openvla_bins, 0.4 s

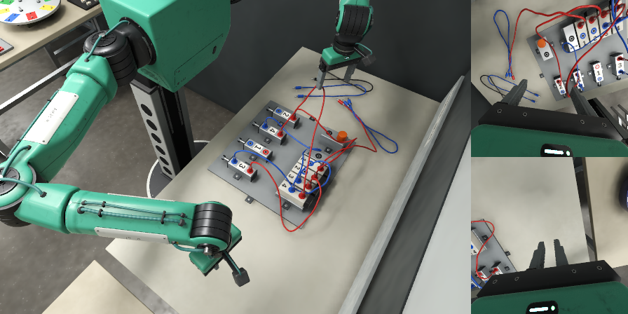R -39 245 735, 2 57 82, -69 60 -39, 20. L 312 -241 985, 1 57 82, -94 30 -19, 91. Base. Camera 956, -1 -57 -82

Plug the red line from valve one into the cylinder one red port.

128 128 128 128 128 128 45 128 120 117 128 128 128 210 128 128 128
